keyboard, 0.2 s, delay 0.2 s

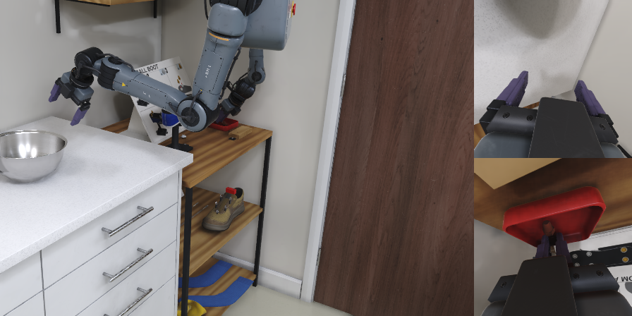R -26 759 2341, -49 79 38, -61 0 -79, 15. L -499 544 1667, -48 83 30, -73 -56 39, 94. Base. Camera 787, 3 37 93, 100 -7 0

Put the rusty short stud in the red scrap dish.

R> f1 z12
